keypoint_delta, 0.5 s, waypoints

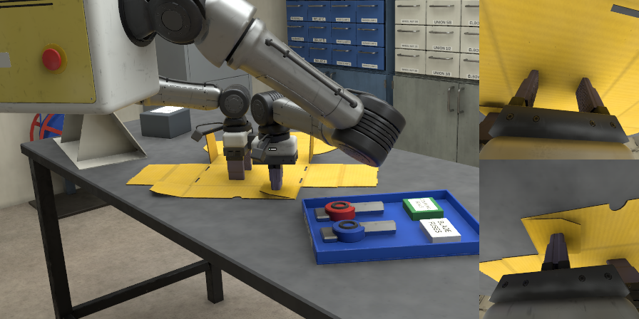R 52 461 1359, 0 100 0, -98 0 21, 0. L -30 469 1498, 0 100 0, 23 0 97, 66. Base. Camera 484, -2 28 96, 100 7 0

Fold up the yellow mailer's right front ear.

R529464570540500514459500486 L498495499500500504498500495 B500500500
